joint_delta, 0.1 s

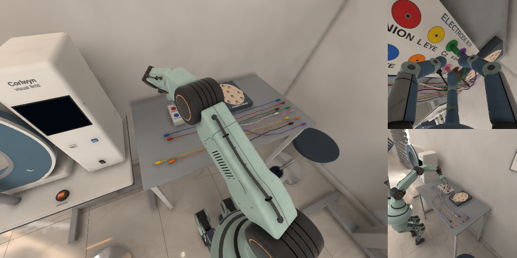R joints -13 48 54 -41 73 103, 653 1 100, 14 -58 -80, 21 -77 60, 23, tips 0 -20 147, 17 10 147, -17 10 146. Torso joints 208. Base. Head -22 52. Camera 46 182 629, 57 -23 -79, -37 -93 0

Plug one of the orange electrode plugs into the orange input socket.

R503440579571464498501t500500500i500500500m500500500 B500500500
